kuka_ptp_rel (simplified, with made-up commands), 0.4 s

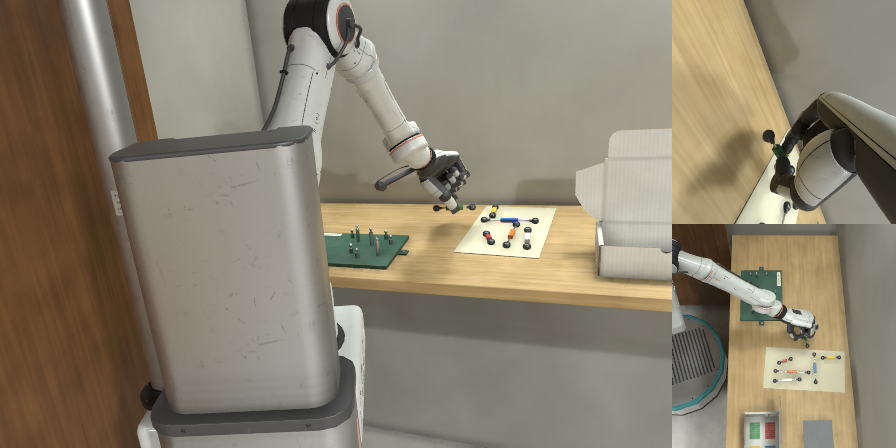R joints 25 27 107 -128 14 87, 678 -354 54, 5 -55 -84, 99 -8 11, 0, tips 25 52 154, 26 80 156, 9 63 90, -14 59 80, -31 59 73. Torso joints 520. Camera -706 -171 496, 94 10 -31, 7 -99 -11

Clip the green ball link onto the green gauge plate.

PTP_REL {A1 -12.91, A2 -6.03, A3 7.68, A4 20.54, A5 16.13, A6 -16.95}
GRIP(0.5)
SET_middle({middle_x 0.0, middle_y 0.4, middle_z -1.2})
SET_ring({ring_x -0.2, ring_y 1.4, ring_z -0.6})
